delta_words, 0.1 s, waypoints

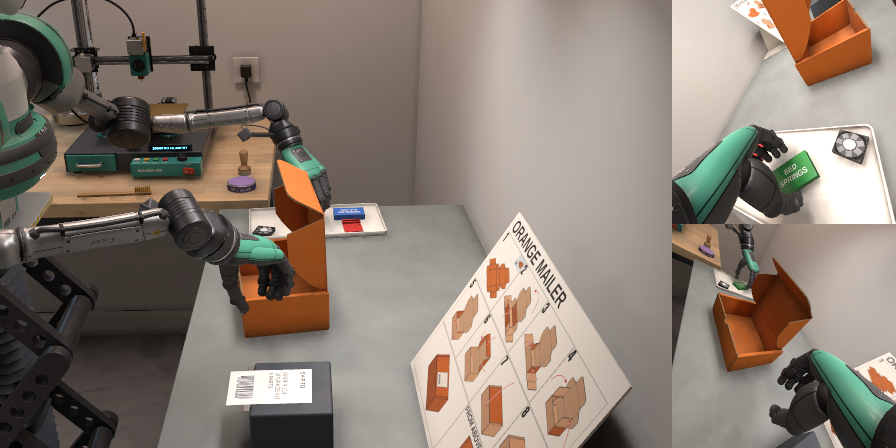R -125 570 993, 8 99 11, 62 -14 77, 30, tips 15 24 124, 21 69 126, 5 69 126, -13 70 121, -28 72 109. L -81 672 1565, -1 100 0, -66 -1 75, 59, tips 15 -10 125, 21 -84 125, 4 -84 125, -13 -84 122, -27 -86 110. Base. Camera 1571, 0 41 91, 100 1 0

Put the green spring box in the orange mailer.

R right 0 tipaway 0 open 1t500500500i500500499m500500500l499500500 L left 1 down 17 tipaway 0 open 1t500500500i500500500m500501500r500500500 B500501500
